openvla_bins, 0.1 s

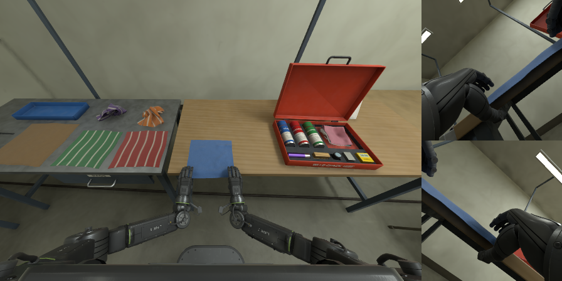R 94 168 705, -7 -40 91, -3 -91 -40, 56, tips 12 5 104, 17 74 106, 3 74 105, -11 74 102, -22 73 92. L -98 168 704, 8 -40 91, -4 91 40, 56, tips 12 -5 104, 18 -73 105, 3 -73 105, -10 -74 102, -24 -75 92. Base. Head 0 49. Camera 636, 0 -66 -75

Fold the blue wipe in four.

128 127 127 128 128 128 175 128 128 128 128 128 128 128 128 128 128 128 128 128 128 128 128 127 127 128 128 128 176 128 128 128 128 128 128 128 128 128 128 128 128 128 128 128 128 128 128 128 128
